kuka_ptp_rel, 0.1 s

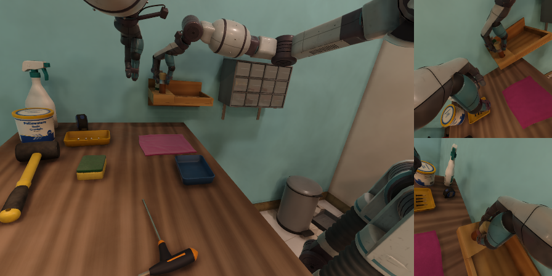R joints 80 31 -70 85 46 -69 45, 844 -77 235, 0 1 -100, 99 14 0, 21, tips 22 35 153, 30 79 154, 6 74 154. L joints 84 47 -75 96 71 -57 13, 767 150 274, 0 -1 -100, -81 59 0, 44, tips 21 -26 153, 30 -90 155, 5 -90 155. Torso joints 551. Base. Camera 143 666 356, 47 -81 -35, -84 -54 11

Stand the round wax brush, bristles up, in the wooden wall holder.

R: PTP_REL {A1 -0.19, A2 -0.03, A3 -0.03, A4 -0.10, A5 -0.16, A6 0.19, A7 0.01}
R: GRIP(5.8)
L: GRIP(44.2)
